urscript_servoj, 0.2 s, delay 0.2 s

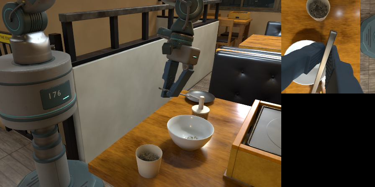R joints -9 48 76 -17 63 -54, 668 31 188, -7 -28 -96, -95 31 -2, 8. Torso joints 195. Camera 948 -516 467, -52 75 -41, 82 57 0
servoj([-0.1523, 0.8460, 1.3337, -0.3026, 1.0978, -0.9432])
rq_move(232)
set_torso([0.195])

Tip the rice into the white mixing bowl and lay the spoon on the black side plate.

servoj([-0.2464, 0.8008, 1.4233, -0.1595, 0.9911, -0.9150])
rq_move(255)
